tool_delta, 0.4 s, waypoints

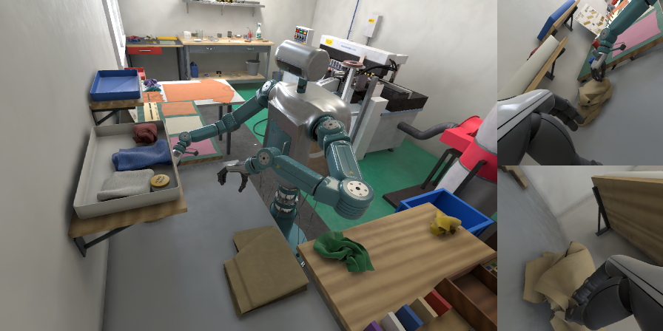R -353 806 955, -31 85 -43, -6 -47 -88, 0, tips 15 36 125, 21 50 125, 4 50 126. L -19 617 699, -17 99 -2, 90 15 -41, 60, tips 15 -9 125, 21 -85 125, 4 -84 125. Base. Camera 860, 4 59 80, 100 -7 0

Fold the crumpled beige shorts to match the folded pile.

R514510463501502502500t505537482i498477488m501488493 L500500500500500500499t500500500i500500500m500500500 B500500500
